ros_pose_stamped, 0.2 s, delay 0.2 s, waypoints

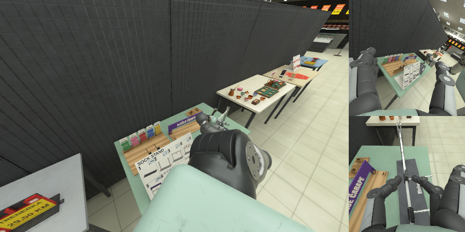R 157 -830 273, -28 -78 -56, -95 32 3, 21, tips 0 -20 145, 23 99 133, 0 18 147, -23 102 129. L 455 157 598, 29 -95 -7, -88 -30 38, 126, tips 0 76 145, 23 -74 147, 0 -74 147, -23 -74 147. Base. Head -60 40. Camera 95 -75 892, 38 -67 -64, -87 -50 0
right_pose: {position: {x: 0.1574, y: -0.8297, z: 0.2734}, orientation: {x: 0.523, y: -0.713, z: 0.262, w: 0.386}}
right_gripper: {position: 0.0210}
right_thumb: {thumb_x: 0.0000, thumb_y: -0.0205, thumb_z: 0.1451}
right_index: {index_x: 0.0230, index_y: 0.0987, index_z: 0.1326}
right_middle: {middle_x: 0.0000, middle_y: 0.0183, middle_z: 0.1468}
right_ring: {ring_x: -0.0230, ring_y: 0.1024, ring_z: 0.1295}
left_pose: {position: {x: 0.4546, y: 0.1568, z: 0.5976}, orientation: {x: 0.661, y: -0.315, z: 0.460, w: 0.503}}
left_gripper: {position: 0.1261}
left_thumb: {thumb_x: 0.0000, thumb_y: 0.0757, thumb_z: 0.1449}
left_index: {index_x: 0.0230, index_y: -0.0741, index_z: 0.1465}
left_middle: {middle_x: 0.0000, middle_y: -0.0741, middle_z: 0.1465}
left_ring: {ring_x: -0.0230, ring_y: -0.0741, ring_z: 0.1465}
base: {forward: 0.0000, left: 0.0000, turn_left: 0.000}
head: {pan: -1.048, tilt: 0.691}

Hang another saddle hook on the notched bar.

right_pose: {position: {x: 0.1592, y: -0.8262, z: 0.2766}, orientation: {x: 0.523, y: -0.713, z: 0.262, w: 0.386}}
right_gripper: {position: 0.0217}
right_thumb: {thumb_x: 0.0000, thumb_y: -0.0213, thumb_z: 0.1451}
right_index: {index_x: 0.0230, index_y: 0.1005, index_z: 0.1308}
right_middle: {middle_x: 0.0000, middle_y: 0.0188, middle_z: 0.1468}
right_ring: {ring_x: -0.0230, ring_y: 0.1023, ring_z: 0.1298}
left_pose: {position: {x: 0.4547, y: 0.1566, z: 0.5976}, orientation: {x: 0.660, y: -0.315, z: 0.460, w: 0.503}}
base: {forward: 0.0000, left: 0.0000, turn_left: 0.001}
head: {pan: -1.046, tilt: 0.691}
